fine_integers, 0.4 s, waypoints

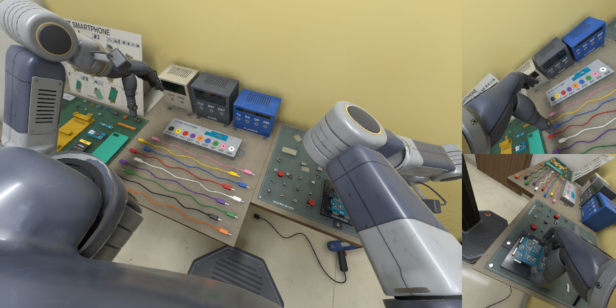R 413 -211 23, -18 -1 -98, -1 100 -1, 34, tips 15 14 112, 15 84 115, 6 43 74, -10 41 64, -22 39 58. L 390 394 235, 0 0 -100, -100 0 0, 96, tips 15 12 123, 21 -106 124, 4 -106 125, -13 -107 122, -28 -104 102. Base. Camera 98 30 568, 52 21 -83, 37 -93 0
41278,-21148,2285,152,-29626,170,3442,1534,1402,11236,1520,8352,11522,598,4335,7418,-963,4056,6393,-2190,3941,5769,38953,39369,23484,22205,-22190,10,9600,1503,1199,12308,2111,-10566,12423,399,-10620,12530,-1255,-10690,12154,-2815,-10437,10222,0,0,0

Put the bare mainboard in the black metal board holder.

41260,-21295,2663,144,-29614,95,3973,1488,981,11458,1529,8341,11519,599,4337,7435,-963,4034,6519,-2075,3932,5903,39021,39286,23540,22217,-22194,-3,9600,1503,1199,12308,2110,-10566,12423,399,-10620,12530,-1255,-10690,12154,-2815,-10437,10222,-9,-4,-3
